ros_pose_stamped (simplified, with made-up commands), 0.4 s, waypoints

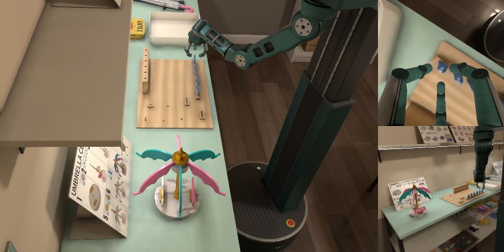R 265 -543 88, -5 -19 -98, 26 95 -20, 42, tips 0 -29 153, 25 14 152, -25 15 152. Base. Camera 881 903 1183, -27 -64 -72, -94 32 7
pose: {position: {x: 0.2649, y: -0.5433, z: 0.0885}, orientation: {x: -0.131, y: -0.986, z: 0.101, w: 0.014}}
gripper: {position: 0.0415}
thumb: {thumb_x: 0.0000, thumb_y: -0.0291, thumb_z: 0.1525}
index: {index_x: 0.0249, index_y: 0.0144, index_z: 0.1523}
middle: {middle_x: -0.0254, middle_y: 0.0147, middle_z: 0.1522}
base: {forward: 0.0000, left: 0.0000, turn_left: 0.000}

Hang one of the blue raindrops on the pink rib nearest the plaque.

pose: {position: {x: 0.2642, y: -0.5421, z: 0.0426}, orientation: {x: -0.131, y: -0.986, z: 0.105, w: 0.017}}
gripper: {position: 0.0419}
thumb: {thumb_x: 0.0000, thumb_y: -0.0293, thumb_z: 0.1523}
index: {index_x: 0.0251, index_y: 0.0146, index_z: 0.1524}
middle: {middle_x: -0.0257, middle_y: 0.0149, middle_z: 0.1523}
